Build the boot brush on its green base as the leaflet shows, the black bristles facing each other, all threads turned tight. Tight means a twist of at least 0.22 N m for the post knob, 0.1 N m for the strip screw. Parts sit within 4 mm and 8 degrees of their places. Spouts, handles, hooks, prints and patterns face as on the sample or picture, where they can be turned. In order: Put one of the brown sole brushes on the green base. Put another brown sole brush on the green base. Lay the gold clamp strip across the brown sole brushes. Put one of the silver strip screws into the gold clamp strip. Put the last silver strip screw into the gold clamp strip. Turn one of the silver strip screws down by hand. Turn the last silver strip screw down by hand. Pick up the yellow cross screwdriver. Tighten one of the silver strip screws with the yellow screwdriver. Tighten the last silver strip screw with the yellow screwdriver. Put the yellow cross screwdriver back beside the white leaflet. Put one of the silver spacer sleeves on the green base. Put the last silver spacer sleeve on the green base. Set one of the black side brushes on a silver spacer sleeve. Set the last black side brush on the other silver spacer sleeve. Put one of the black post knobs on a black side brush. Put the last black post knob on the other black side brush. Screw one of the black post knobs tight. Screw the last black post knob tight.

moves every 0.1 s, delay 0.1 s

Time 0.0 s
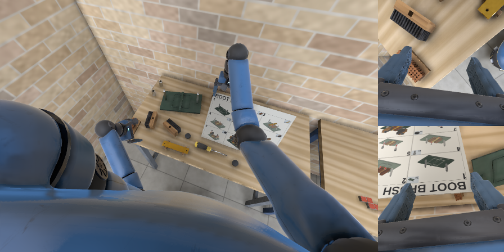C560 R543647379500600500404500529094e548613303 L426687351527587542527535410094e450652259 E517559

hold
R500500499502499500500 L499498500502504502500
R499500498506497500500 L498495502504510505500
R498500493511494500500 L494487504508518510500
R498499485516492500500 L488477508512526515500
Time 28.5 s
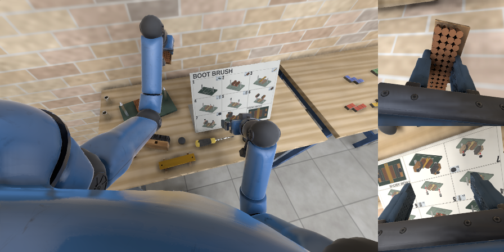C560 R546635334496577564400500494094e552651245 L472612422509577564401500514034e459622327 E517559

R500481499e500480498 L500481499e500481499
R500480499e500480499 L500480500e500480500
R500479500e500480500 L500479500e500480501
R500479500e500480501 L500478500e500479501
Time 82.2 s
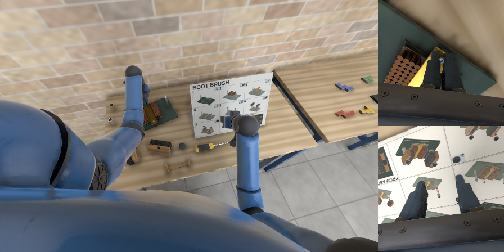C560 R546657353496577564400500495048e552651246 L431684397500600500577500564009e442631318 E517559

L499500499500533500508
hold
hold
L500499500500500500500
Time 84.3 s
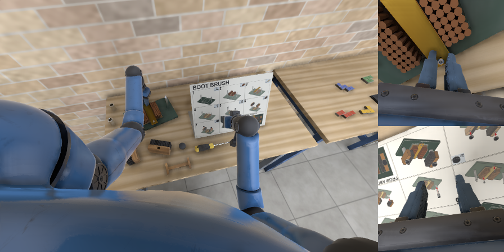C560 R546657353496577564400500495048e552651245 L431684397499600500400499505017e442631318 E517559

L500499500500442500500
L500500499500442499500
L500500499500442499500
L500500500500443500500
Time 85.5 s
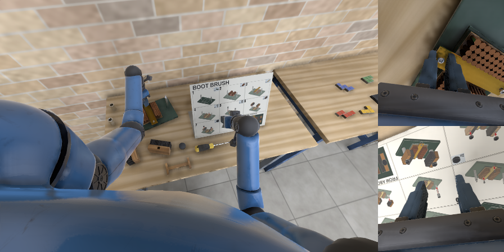C560 R546657353496577564400500495048e552651245 L431684397501600500586500450017e442630318 E517559

L500500499500467500500
L500500500500489500500
hold
hold
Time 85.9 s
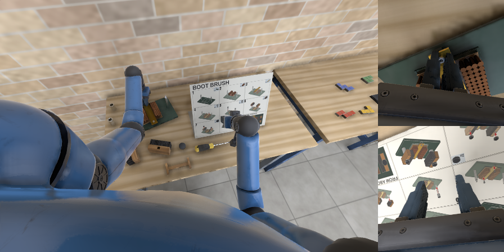C560 R546657353496577564400500495048e552651246 L431684397501600500599499488010e442631318 E517559

hold
L500500500500504501500
L500500500500525501500
L500500500500547500500
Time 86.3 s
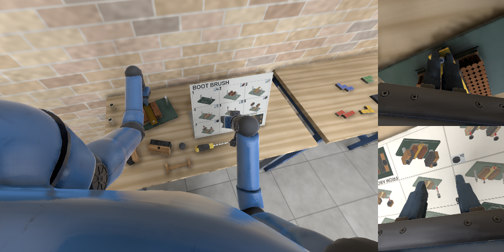C560 R546657353496577564400500495048e552651246 L431684397500600500596500472009e442631318 E517559

L500500500500556500500
L500500500500557500500
L501500500500557500500
L501500499500558500500
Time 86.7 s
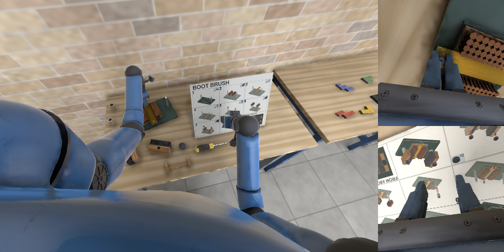C560 R546657353496577564400500495048e552651245 L431684397500600500541500409009e442631318 E517559

L501500499500558500500
L501500499499557500500
L501500499499558500500
L501500498499558499500
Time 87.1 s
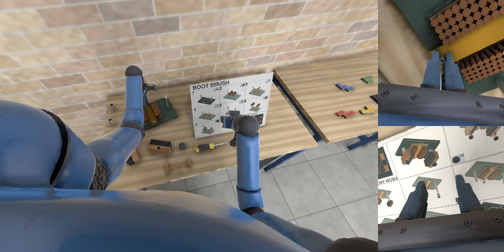C560 R546657353496577564400500495048e552651245 L431684397499600500455500411009e442630318 E517559

L501500498499558499500
L501500498499557500500
L501500498500557500500
L500500497500558500500
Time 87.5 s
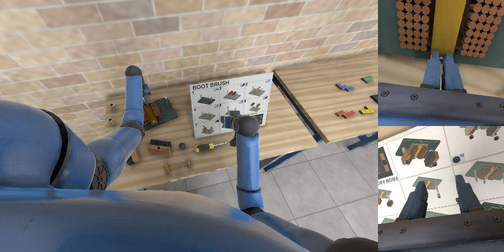C560 R546657353496577564400500495048e552651245 L431684397500600500405500468009e442630318 E517559

L500500497499558500500
L500500497499557500500
L500500497499557500500
L499500497499558501500
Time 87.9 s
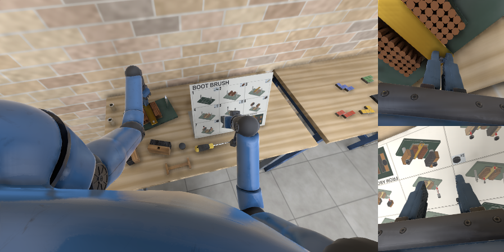C560 R546657353496577564400500495048e552651245 L431684397500600500422500562009e442630318 E517559

L499500498500558501500
L499500498500557500500
L499500498500557500500
L498500498500558500500
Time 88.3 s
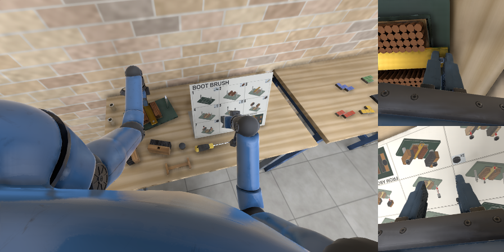C560 R546657353496577564400500495048e552651245 L431684397500600500498500600009e442631318 E517559

L498500499500558501500
L498500499500557501500
L498500499500557500500
L499500499500553500510
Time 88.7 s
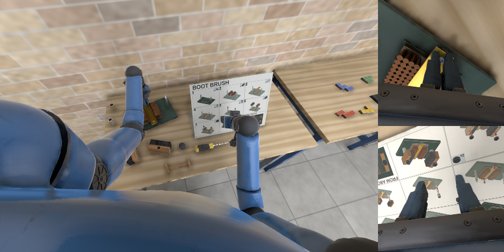C560 R546657353496577564400500495048e552651246 L431684397500600500576500565009e442631318 E517559

L499500500500533500508
L499500500500512500500
hold
hold
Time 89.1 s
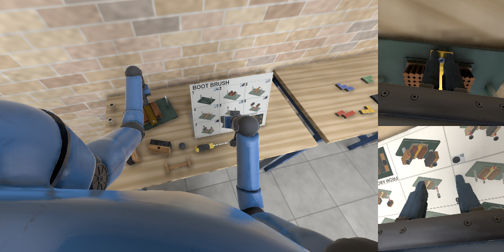C560 R546657353496577564400500495048e552651246 L431684397500600500592500539017e442631318 E517559

hold
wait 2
L500500500500475500500
L500500500500451500500
L500500499500443500500
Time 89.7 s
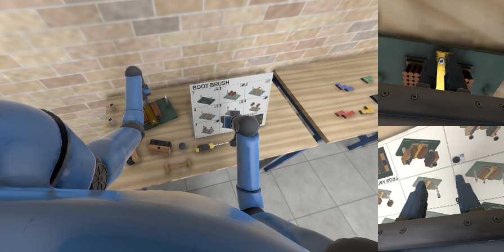C560 R546657353496577564400500495048e552651246 L431684397500600500585500553017e442631318 E517559

L500500499500442500500
L500500500500442500500
L500500500500443500500
L501500500500443500500
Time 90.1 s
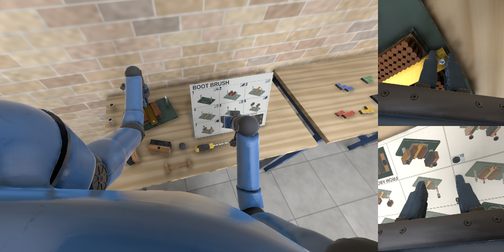C560 R546657353496577564400500495048e552651246 L431684397500600500502500600017e442631318 E517559

L501500500500442500500
L500500500500442500500
L500499500500443500500
L500499500500442500500
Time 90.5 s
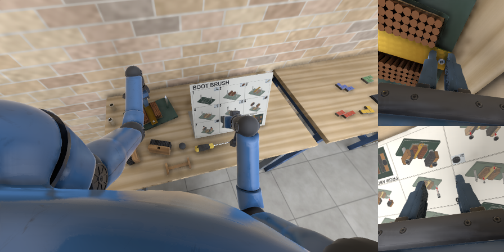C560 R546657353496577564400500495048e552651246 L431684397500600500432500573017e442631318 E517559

L500500500500442500500
L500500500500443500500
L500499500500443500500
L500499500500442500500
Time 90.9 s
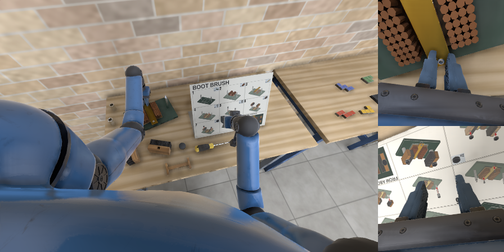C560 R546657353496577564400500495048e552651246 L431684397500600500402500483017e442630318 E517559

L500500500500442500500
L500500500500443500500
L500499500500443500500
L499499500500442500500
